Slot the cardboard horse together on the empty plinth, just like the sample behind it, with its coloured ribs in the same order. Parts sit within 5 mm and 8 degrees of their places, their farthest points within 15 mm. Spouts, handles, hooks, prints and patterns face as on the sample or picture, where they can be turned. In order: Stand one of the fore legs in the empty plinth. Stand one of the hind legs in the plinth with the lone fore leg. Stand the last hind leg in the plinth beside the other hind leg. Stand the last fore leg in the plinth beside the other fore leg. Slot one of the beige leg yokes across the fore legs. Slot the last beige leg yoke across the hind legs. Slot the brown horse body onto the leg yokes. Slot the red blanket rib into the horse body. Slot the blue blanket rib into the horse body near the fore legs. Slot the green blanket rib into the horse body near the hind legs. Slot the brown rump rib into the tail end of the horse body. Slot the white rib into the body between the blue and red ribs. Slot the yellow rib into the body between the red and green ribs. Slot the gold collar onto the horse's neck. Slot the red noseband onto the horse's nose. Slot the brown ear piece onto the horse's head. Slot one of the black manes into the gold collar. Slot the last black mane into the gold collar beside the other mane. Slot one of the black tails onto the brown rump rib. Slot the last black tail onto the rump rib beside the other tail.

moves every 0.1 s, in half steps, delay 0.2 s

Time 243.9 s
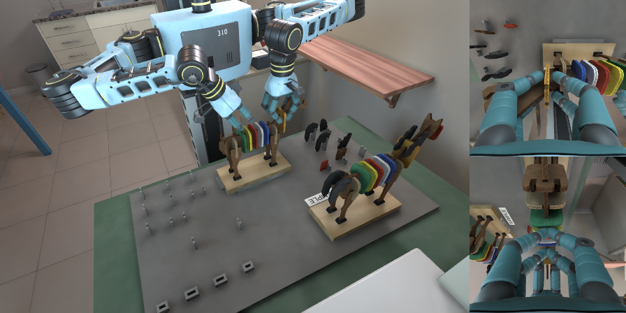C543 R501600390548585522459500591000t518496629i519505629m481503629r481494629e400566380 L528603401503600503408504461012t519514630i519486630m481486631r481514631e580546454

Ri500459464m500460464r500541465
Rt500529479i500458463m500460463r500541464
Rt500525482i500463469m500464469r500537470
Rt500520488i500469478m500471478r500530479
Rt500514492i500477485m500479485r500522486 L499494503
R501504502t500508496i500486492m500487492r500513493 L499480503
R501506502t500501499i500496498m500497498r500503498 L499458503
R501508502t500503499i500494498m500495498r500505498 L501430502
R499510503t500516491i500476485m500477485r500523485 L503404501
Rt501526482i500463470m500463469r500537470 L510382499
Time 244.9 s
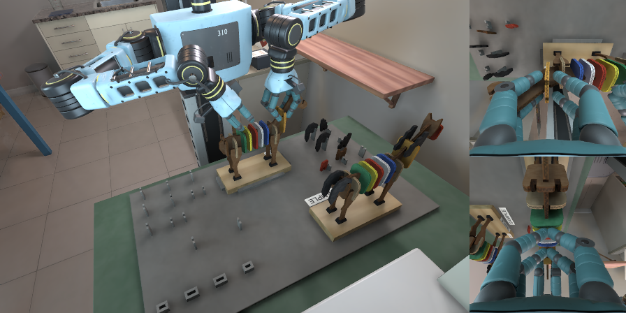C543 R501600390548585522459500591000t518495630i519506629m481505630r481493630e400566380 L528600401503600503408504460014t519515631i519485631m481485631r481515631e580545454

Rt501530479i500460464m500460463r500540464 L530384494500496500500t500509500i500491500m500490501r500510501
Rm500461464 L563412487498492501500t500513500i500487500m500486501r500514501
Ri500460465r500539466 L592458480498488501500m500487500
Rm500461464r500540465 L609510478497486503500r500508500e534518537
L613554477497484503500
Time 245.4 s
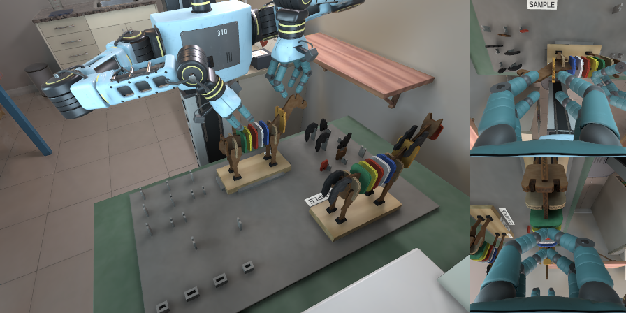C543 R501600390548585521459500591000t518496629i519505629m481503629r481494629e400566380 L533580400503600502409503458031t519524631i519477632m481477632r481523631e579539457

R500508500 L607584479496486501500t500501500m500499500
Rt500529479i500459464m500460463r500541465 L595602481496486501500
L581614483497488499500
L565624487497490499500
L547634490497494499500
